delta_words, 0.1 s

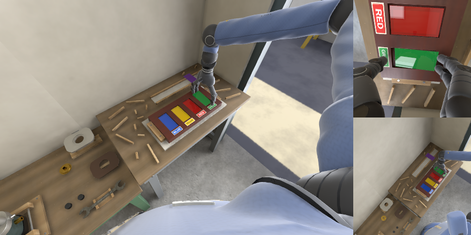R 163 672 667, 2 100 -3, -63 4 77, 125, tips 0 -74 177, 15 73 178, -15 73 178. Base. Head -13 53. Camera 743, 0 80 60, 100 0 0

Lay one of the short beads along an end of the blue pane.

R right 8 down 1 near 9 tipaway 0 close 1t500501500i500499500m500499500 B500500500 E500499
